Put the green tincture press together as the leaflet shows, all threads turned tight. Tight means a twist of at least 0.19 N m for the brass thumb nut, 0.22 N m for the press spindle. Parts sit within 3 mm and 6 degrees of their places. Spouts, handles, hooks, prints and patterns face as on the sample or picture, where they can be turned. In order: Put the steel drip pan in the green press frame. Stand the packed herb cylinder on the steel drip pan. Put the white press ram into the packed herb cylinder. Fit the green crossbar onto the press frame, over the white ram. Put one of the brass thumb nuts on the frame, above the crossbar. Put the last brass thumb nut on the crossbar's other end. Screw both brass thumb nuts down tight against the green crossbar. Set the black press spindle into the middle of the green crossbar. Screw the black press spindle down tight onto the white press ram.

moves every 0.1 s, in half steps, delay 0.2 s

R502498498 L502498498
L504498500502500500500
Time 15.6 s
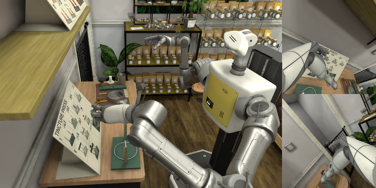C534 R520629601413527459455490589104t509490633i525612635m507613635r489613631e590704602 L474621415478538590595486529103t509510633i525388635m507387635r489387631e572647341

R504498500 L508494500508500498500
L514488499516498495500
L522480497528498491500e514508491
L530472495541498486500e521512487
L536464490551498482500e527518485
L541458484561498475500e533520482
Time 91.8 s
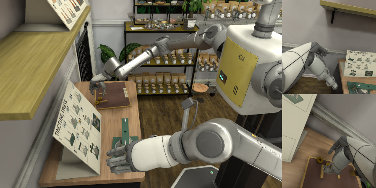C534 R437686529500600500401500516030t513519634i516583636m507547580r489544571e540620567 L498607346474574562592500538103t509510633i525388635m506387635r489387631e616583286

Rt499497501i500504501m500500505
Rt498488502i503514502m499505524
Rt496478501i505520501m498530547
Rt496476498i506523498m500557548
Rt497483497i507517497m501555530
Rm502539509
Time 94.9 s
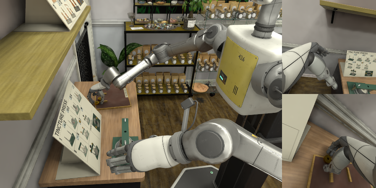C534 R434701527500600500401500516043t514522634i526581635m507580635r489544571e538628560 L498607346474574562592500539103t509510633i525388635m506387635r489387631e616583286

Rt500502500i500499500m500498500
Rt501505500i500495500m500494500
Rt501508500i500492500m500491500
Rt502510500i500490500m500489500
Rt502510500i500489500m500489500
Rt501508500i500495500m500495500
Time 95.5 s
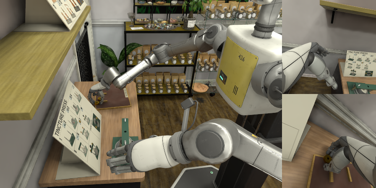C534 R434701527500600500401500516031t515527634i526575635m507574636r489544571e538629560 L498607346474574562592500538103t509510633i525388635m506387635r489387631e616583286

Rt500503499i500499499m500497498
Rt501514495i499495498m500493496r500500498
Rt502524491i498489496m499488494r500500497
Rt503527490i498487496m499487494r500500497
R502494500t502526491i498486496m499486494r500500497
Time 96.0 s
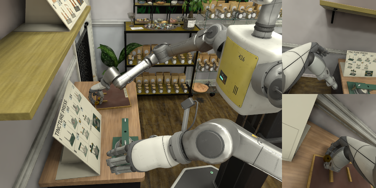C534 R434701527500600500401500516022t515532634i526570635m507569635r489544570e538629560 L498607346474574562592500538103t509510633i525388635m506387635r489387631e616583286

R504480499t502525491r500500497e495488505
R505464495t502525491r500500497e494478512
R513456483500490500500t502526491r500500497
R524454468500478500500t502526491r500501497
R536450449500466500500t502526491r500501497
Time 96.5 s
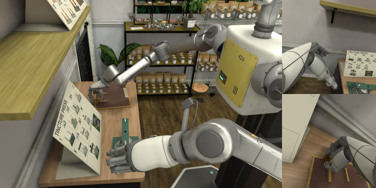C534 R436695525500600500401500513021t516532634i526569635m506568635r489544565e538625563 L498607346474574562592500538103t509510633i525388635m506387635r489387631e616583286

R545450437500458500500t502526491m500487495r500501497
R549448427500452500500t502526491
R548448422500450498500t502526491r500501498
R545450418500450498500t502526491e485458507
R542454415498450498500t502526491r500501499e478456501
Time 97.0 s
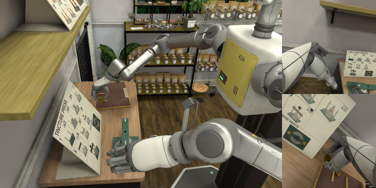C534 R447682508499600501403500474021t516532634i526569635m506568635r489545561e540615570 L498607346474574562592500538103t509510633i525388635m506387635r489387631e616583286

R538456414498450498500t502526491
R537460410498448498500t502526491
R535462408500448500500t502526491
R530464407500450500500t502526491
R532462407498450498500t502526491
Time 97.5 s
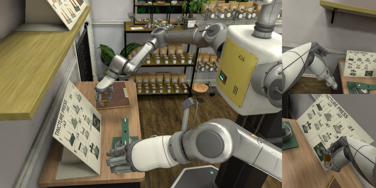C534 R457671484499600501426500432021t516532634i526569635m506568635r489546560e532606567 L498607346474574562592500539103t509510633i525388635m506387635r489387631e616583286

R535460408498450498500t502526491
R537458410500450498500t502526491
R537458412500450500500t502526491
R540458413498450500500t502526491
R542458413498450498500t502526491
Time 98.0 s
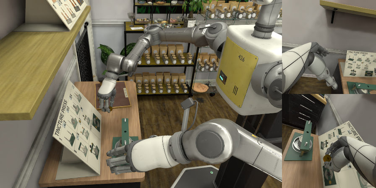C534 R466661459499600501465500406021t516532634i526569635m506568635r489546560e520599556 L498607346474574562592500539103t509510633i525388635m506387635r489387631e616583286

R541464411500450498500t502526491
R541474411500450498500t502526491e454488422
R540486415500450500500t502526491e460496421
R539494419498450500500t502526491e465508418
R539506419498452498500t502526491e467512409
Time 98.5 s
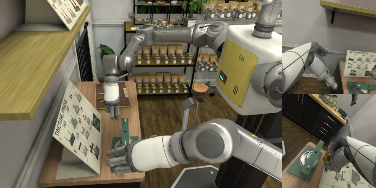C534 R477653434499600500513500401021t516532634i526569635m506568635r489546560e509595538 L498607346474574562592500539103t509510633i525388635m506387635r489387631e616583286

R538514422500454500500t502526491e473516406
R536518430500460500500t502526491
R530516444500468500500t502526491
R521518467500478500500t502526491
R511518485498490500500t502526491
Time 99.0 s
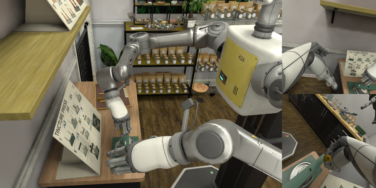C534 R486657414500600500551500414021t516532634i526569635m506568635r489546560e502599515 L498608346474574562592500539103t509510633i525388635m506387635r489387631e616583286

R505512497t501526491
Rt501526491
Rt501526491
Rt501526491
R500498502t501526491
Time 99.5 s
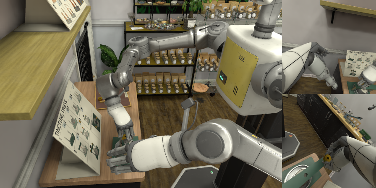C534 R488660412500600499555499416021t516532634i526569635m506568635r489546560e502601512 L498607346474574562592500538103t509510633i525388635m506387635r489387631e616583286

R498502502504500499500t501526491i497486496
R498506502506500499500t501526491
R500508502503500497500t501526491i497486495
R502510502t501526491
R502510502502500500500t501526491
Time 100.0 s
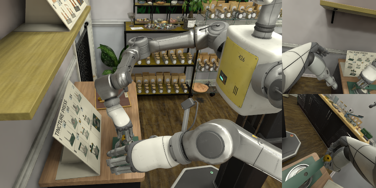C534 R487662412501600502555501416021t516532634i526569635m506568635r489546560e502602511 L498608346474574562592500539103t509510633i525388635m506387635r489387631e616583286

R500508502t501526491
R500508502t501526491
R503510503t501526491
R501510504t501526491
R500508502t501526491
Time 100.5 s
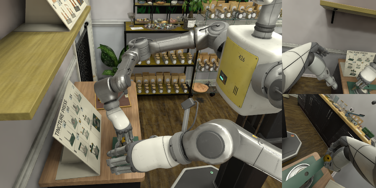C534 R487665412502600503555502416021t515532634i526569635m506568635r489546560e502603510 L498607346474574562592500538103t509510633i525388635m506387635r489387631e616583286

Rt501526491
Rt501526491
Rt501526491
Rt501526491
R501500504500506502500t500524492i498487496m500488496
R499500504499542504500t500522493i498488496m500490496
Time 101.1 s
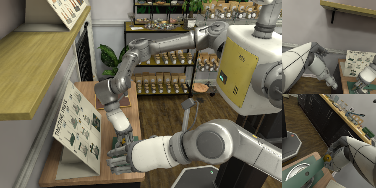C534 R487666411502600503555501416021t516532634i526569635m506568635r489546560e503604509 L498607346474574562592500538103t509510633i525388635m506387635r489387631e616583286

R499502506497580505500t499519494i498489497m500491497
R501502506497598505500t499518495e526546562
R501500506497604503500t499517495i498490497m500492497e538582543
R501500504496606501500t499516495
R501500504498608502500t499516495
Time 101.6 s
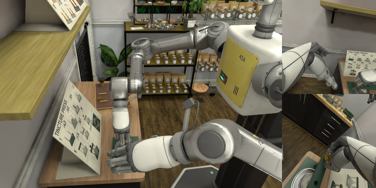C534 R487666412500600502488502401022t515532634i526570635m507569636r489546560e508613522 L499607346474574562592500539103t509510633i525388635m506387635r489387631e616583286

R500498502498578502500t499516495
R500498502498534502500t499516495
Rt499516495i498491497m500493497
Rt499517495
R500498502500500500500t499516495
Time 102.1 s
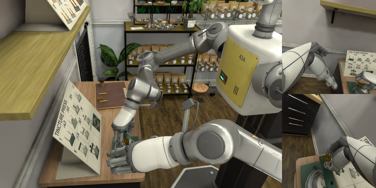C534 R487666412500600500437500422022t515531634i526569635m507568635r489546560e514626520 L498607346474574562592500538103t509510633i525388635m506387635r489387631e616583286

Rt499517496i499492498
Rt499517495
Rt499517495
Rt499517495
Rt499517495
Rt499517495
Rt499517495
Rt499517495
Rt499510498i499495499m500496499
Rt500502500i500499500m500499500
Rt500499500i500501500m500501500
hold
Rt500500499i500501500m500501500
Rt500500499i500501500m500501500
Rt499497500i500504500m500504500
Rt499492500i500509500m500510500r500498504
Rt499491500i500509500m500510500r500499506
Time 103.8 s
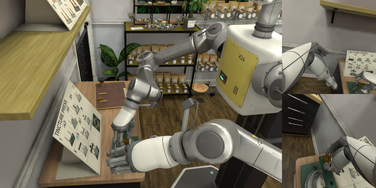C534 R487666412500600500437500422027t515528634i526572635m507570636r489546560e513626520 L498607346474574562592500538103t509510633i525388635m506387635r489387631e616583286

Rt499495500r500499507
Rr500499506
Rr500499505
R503492503
R501476504
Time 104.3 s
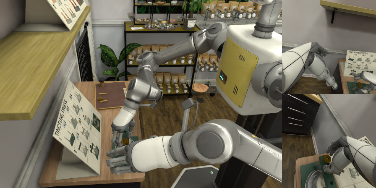C534 R487666412500600500437500422044t514520634i526581635m507580636r489544569e513626520 L498607346474574562592500538103t509510633i525388635m506387635r489387631e616583286

R497460513r500500501
R492454528500502500500
R486458546500506500500
R479470560500510500500
R474482574500512500500
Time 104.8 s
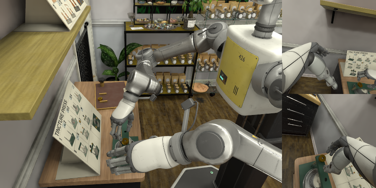C534 R485657417500600500436500423044t514520634i526581635m507580636r489544571e512621525 L498608346474574562592500538103t509510633i525388635m506387635r489387631e616583286

R470494587500512500500
R467504598500510500500
R464512603502508500500e532482579
R466516602502508500500e533478575
R465516600500510500500e536480570
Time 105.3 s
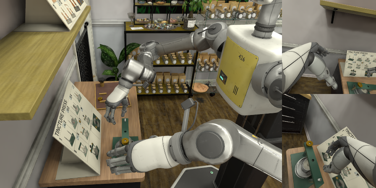C534 R476657441500600500428500430044t514520634i526581635m507580636r489544571e519617544 L498607346474574562592500538103t509510633i525388635m506387635r489387631e616583286

R465518600500510500500
R465520600500508500500
R463520601500510502500
R465520600500510502500
R465520600500512500500
